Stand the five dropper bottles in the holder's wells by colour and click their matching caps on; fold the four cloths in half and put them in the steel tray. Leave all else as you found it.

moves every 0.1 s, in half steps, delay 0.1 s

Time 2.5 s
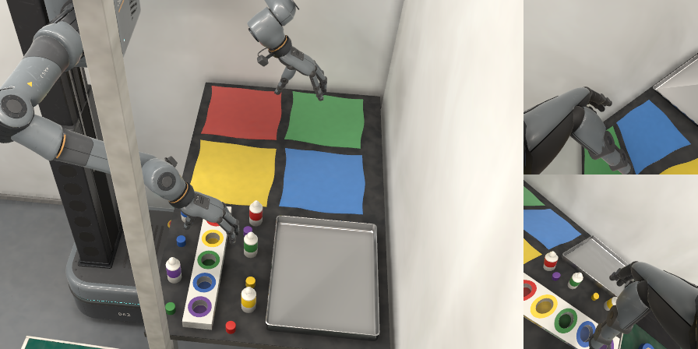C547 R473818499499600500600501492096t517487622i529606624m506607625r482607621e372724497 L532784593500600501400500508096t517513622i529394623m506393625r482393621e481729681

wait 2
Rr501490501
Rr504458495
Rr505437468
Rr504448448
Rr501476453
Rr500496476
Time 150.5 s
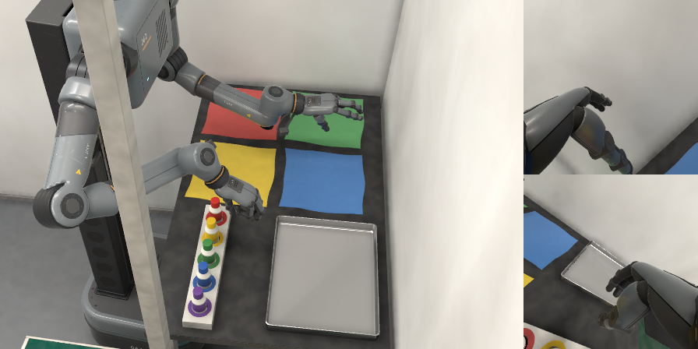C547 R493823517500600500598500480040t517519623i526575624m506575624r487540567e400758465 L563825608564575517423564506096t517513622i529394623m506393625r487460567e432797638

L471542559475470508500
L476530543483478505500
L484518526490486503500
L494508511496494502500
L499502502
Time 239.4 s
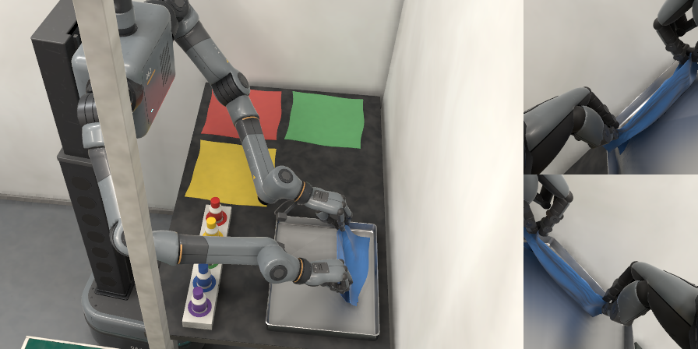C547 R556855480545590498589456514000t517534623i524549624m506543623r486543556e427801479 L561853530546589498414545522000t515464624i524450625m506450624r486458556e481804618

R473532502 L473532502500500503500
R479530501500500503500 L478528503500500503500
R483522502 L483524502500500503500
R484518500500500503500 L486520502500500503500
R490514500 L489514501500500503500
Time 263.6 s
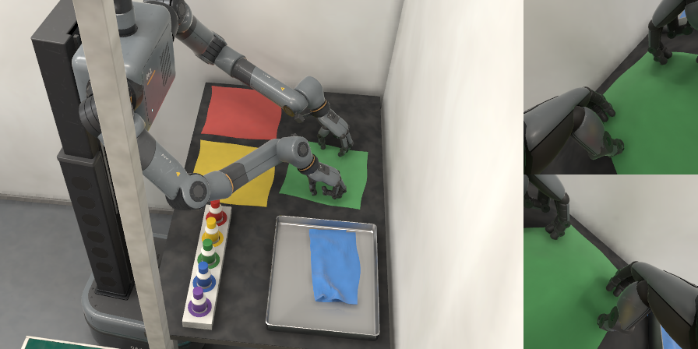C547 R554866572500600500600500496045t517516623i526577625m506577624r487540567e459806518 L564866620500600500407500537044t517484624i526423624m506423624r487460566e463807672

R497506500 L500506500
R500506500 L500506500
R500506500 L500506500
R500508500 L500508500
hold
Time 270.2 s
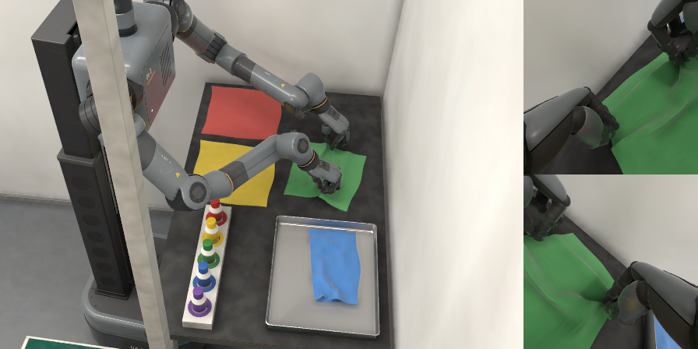C547 R554861573500600500600500496000t515539621i523546623m506547620r486543556e459805517 L564861620500600500407500537000t514456621i524451625m506445622r486456555e464806673

R500488500 L500488500i500499500m500495502r500501502
R500494500 Lr500501504
L500498500t501503502i500499501m500502502r501503512
Lm500503501
Lm500504500
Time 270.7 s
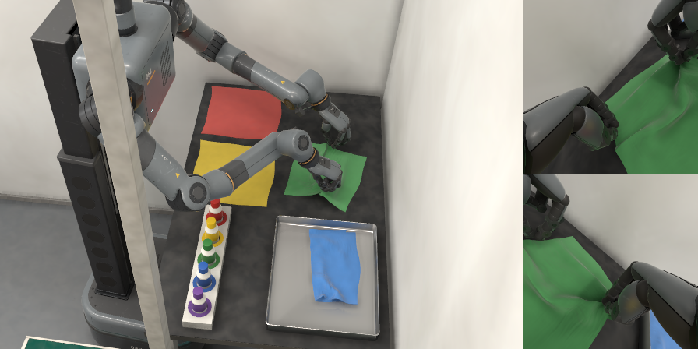C547 R554859572500600500600500496000t515539621i523546623m506547620r486543556e459805517 L564859620500600500407500537002t516462622i524448625m506440625r487459562e464806674

Lt500504501i501492500m500500499
L497500498t501510500i501487500m500493500
L494500498t501515500i502484500m500487500
L492502497t501516500i501486499m500484500
L492502497i501488499m500488500
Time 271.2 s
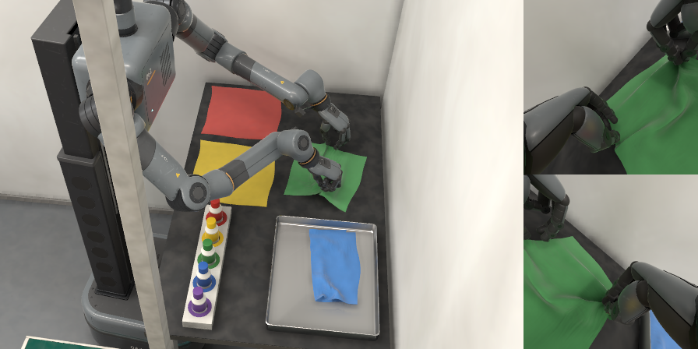C547 R554859572500600500600500496000t515539621i523546623m506547620r486543556e459805517 L563859619500600500407500537023t517474623i525434626m506433624r487460567e463806674

L492502497i501492499
L494504498t500503500
L496506499498498499500i500498500
L497508498
L497508498500500500500
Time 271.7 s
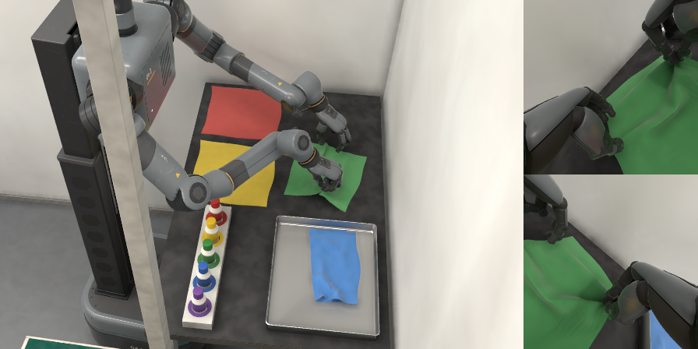C547 R554859573500600500600500496000t515539621i523546623m506547620r486543556e459805517 L562860619500600499407500537042t517482623i526424624m506424624r487460567e462807673

L497508500
L497508500
L498508499
L500508500
L500506500
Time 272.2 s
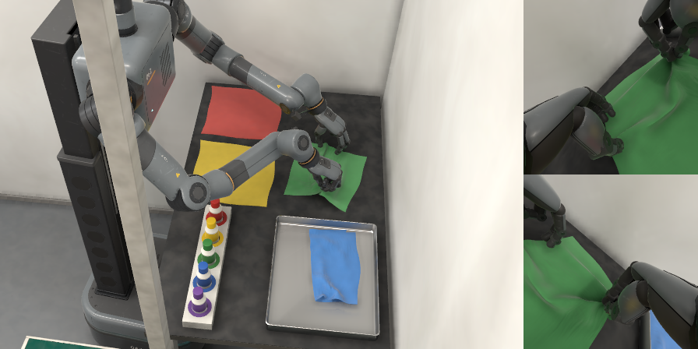C547 R554859573500600500600500496000t515539621i523546623m506547620r486543556e459805517 L561862619500600500407500537042t517482623i526424625m506424624r487460567e461807673

L500508500
L500508500
L500506500
L500504500
hold
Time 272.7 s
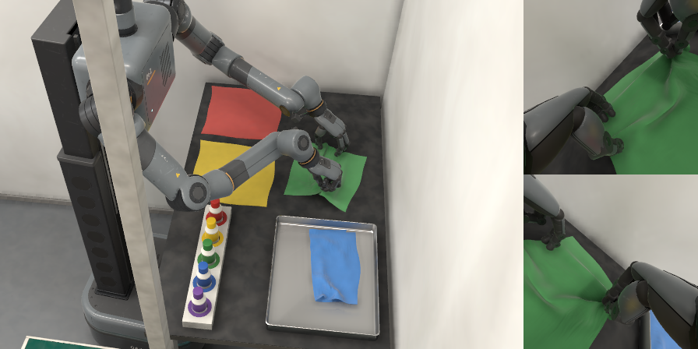C547 R554859573500600500600500496000t515539621i523546623m506547620r486543556e459805517 L561864619500600500407500537042t517482623i526424625m506424624r487460567e461808672

hold
hold
L500502500
L500504500
L500506500
L500506500
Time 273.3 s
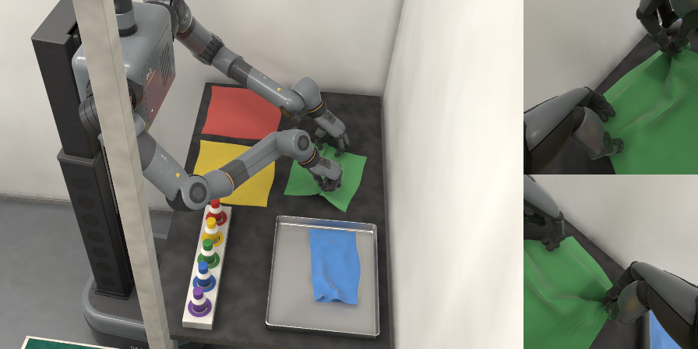C547 R554859573500600500600500496000t515539621i523546623m506547620r486543556e459805517 L562865619500600500407500537042t517482623i526424625m506424624r487460567e461808672

L500506500
L498506499
L498506499
L500508500
L498508499
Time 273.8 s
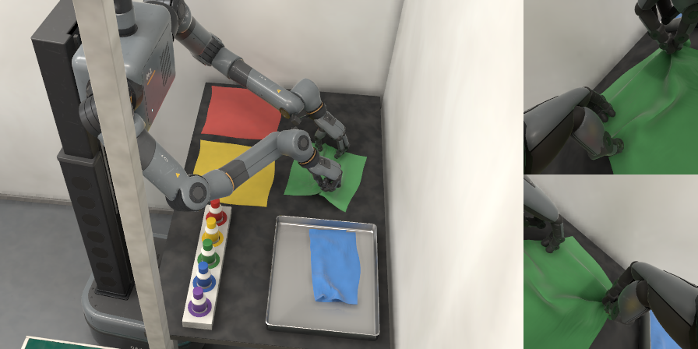C547 R554859573500600500600500496000t515539621i523546623m506547620r486543556e459805517 L562867619500600500407500537042t517483623i526424625m506424624r487460567e461808672

R500500500 L497508500
hold
Lm500500501
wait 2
Lt500495500i500504500m500505500
hold
L497510500i500505500
R500500500 L497510500t500495500i500505500m500499500
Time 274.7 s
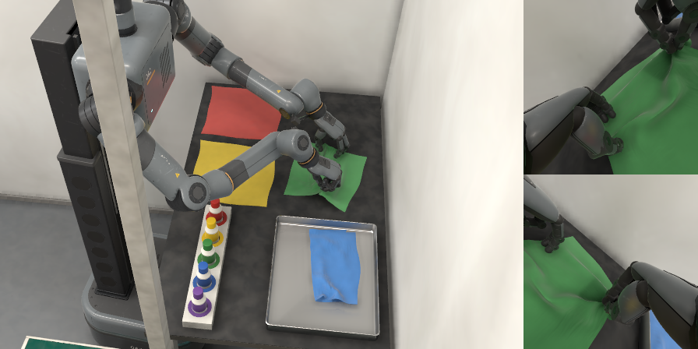C547 R554859572500600500600500496000t515540621i523546623m506547620r486543556e459805517 L562866619501600500407501537038t517481624i526428625m506425625r487460567e461808672

Lm500499500
L497508500t500495500i500505500
Lt501500500i500505500
Li500505500
Li500505500
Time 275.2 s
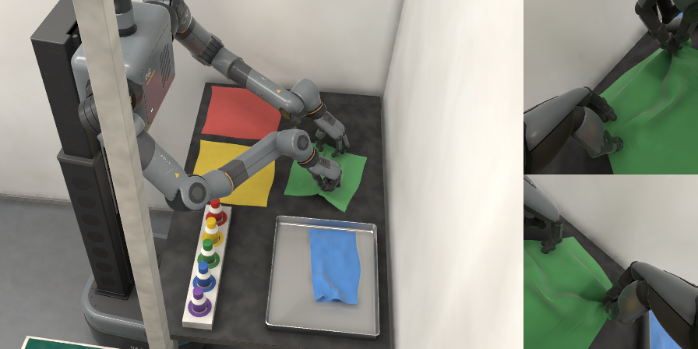C547 R554859573500600500600500496000t515540621i523546623m506547620r486543556e459805516 L562866619500600500407500537034t516480624i525434625m506424624r487460567e461808672

Li499505500
Lt500499500i499506500
Li500505499
Lt501488498i499507498m500505499r500500499
L496510502t502478495i499512496m500510498r500500497
Lt503471491i499515494m500514496
Lt502477493i499514495m500512497r500500497
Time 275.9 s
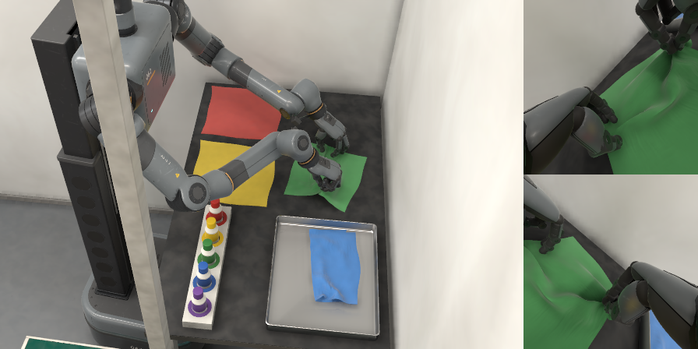C547 R554859572500600500600500496000t515540621i523546623m506547620r486543556e459805516 L562867618501600499407501537014t518467621i524442624m506431623r487460565e461808671

Li499510497m500508498r500500497
L499506502t501488496i499511496m500505499r500500497
L499508502t501487496i499513496m500505499r500500497
Lt502486495i499514496m500506499r500500497
Lt502485494i499515495
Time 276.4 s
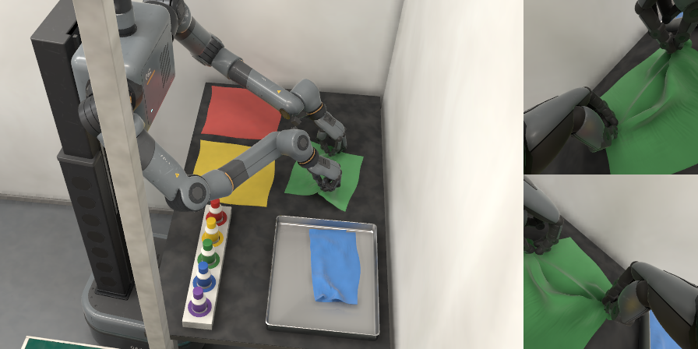C547 R554859572500600500600500496000t515540621i523546623m506547620r486543556e459805516 L562867618501600499407501537000t518459620i524446624m506440622r487460560e461808671

Lt502484494i499516495m500507498r500499498
Lt502483493i499516494m500507497r500499498
Li499516494m500508497
Lt502485494i499516494r500499499
Lm500504499
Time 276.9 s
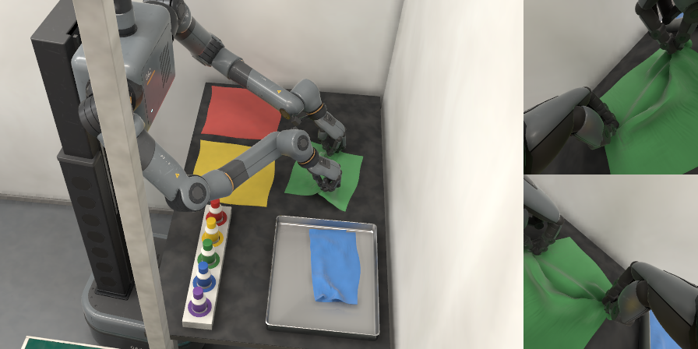C547 R554859572500600500600500496000t515540621i523546623m506547620r486543556e459805516 L562867618501600499407501537000t516455619i524450624m506447620r487459557e461808671

Lt504485494i499515493m500504499r500499499
Lt504483493i499516493m500504499r500499499
Lm500504499
hold
Lt505482493m500505498
L500502500500500500500t505482492
L499504502502500501500m500505497
L498504503t505481492m500506497
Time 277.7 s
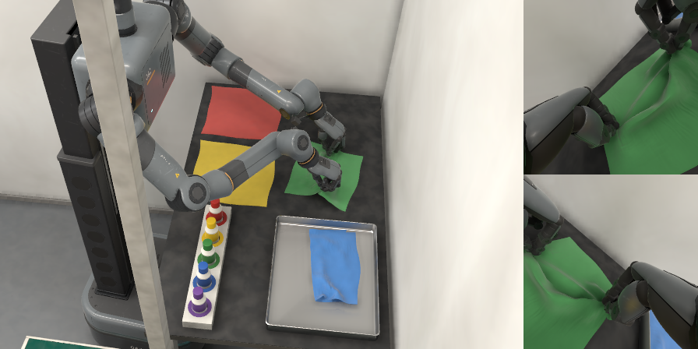C547 R554859573500600500600500496000t515540621i523546623m506547620r486543556e459805516 L562867618500600499407501537000t515456621i524451624m506448622r486457556e461808671

L498502503
L499498502
L499492502t505481491
L499486502
L500484500
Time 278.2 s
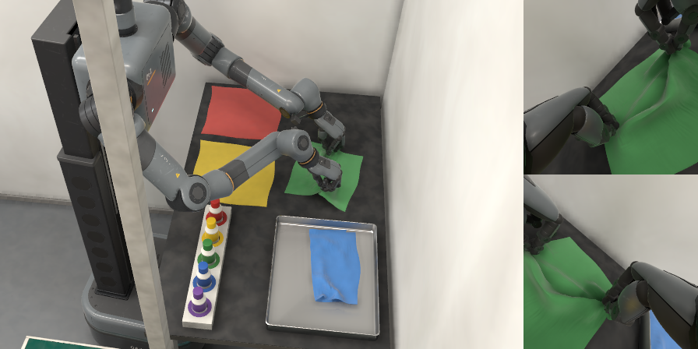C547 R554859573500600500600500496000t515540621i523546623m506547620r486543556e459805516 L561865619500600500407500537000t515455621i524451624m506448622r486457556e461808672

L500482500
L501478498
L500480500
Li499512494
hold
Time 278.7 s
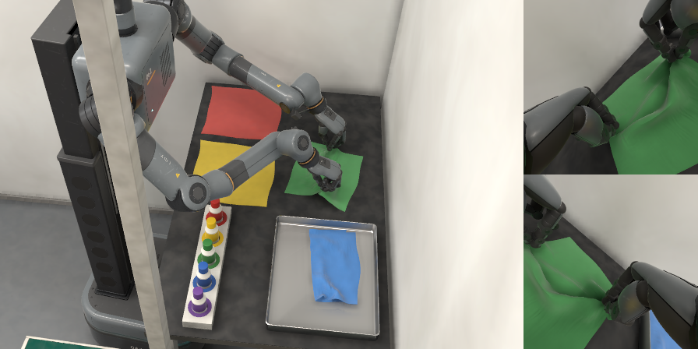C547 R554859573500600500600500496000t515540621i523546623m506547620r486543556e459805516 L561861619500600500407500537000t515455621i524450625m506448622r486457556e461807673

L500500500
L500498500t504486494i499511495m500505498r500499499
L500494500t503495498i499507497m500501500r500499498
L500490500t501503501i500502499m500497502r500499498
L500488500t501506501i500501500m500495502r500500501
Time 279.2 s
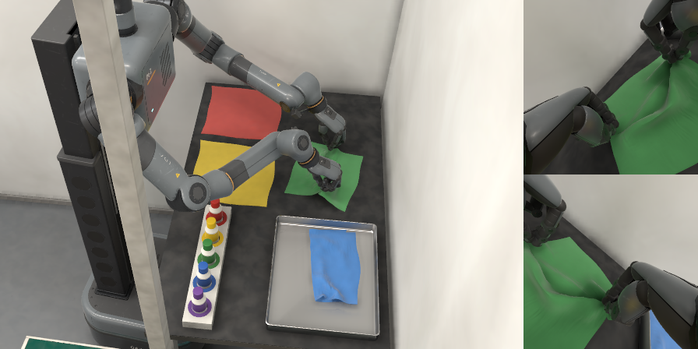C547 R554859573500600500600500496000t515540621i523546623m506547620r486543556e459805516 L561860619500600500407500537000t516455621i524448625m506446623r486457555e462807674

L498484499r500501503
L498482499m500498501r500502504
L500480500r500502504
L500480500t500507501i500499500m500499500r500502506
L500482500t500503501m500504500r500501508
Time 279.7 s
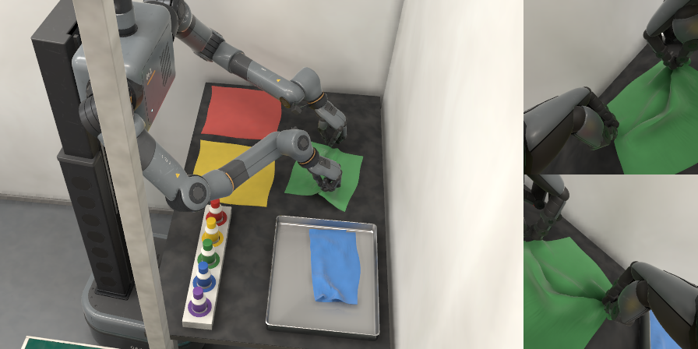C547 R554859573500600500600500496000t515540621i523546623m506547620r486543556e459805516 L561855619500600500407500537000t516461622i524449625m506443625r487459560e462806675

L500486500t500502501
L502492501m500505500
L500496500m500503500
Lt501498501i500501500m500502500
hold
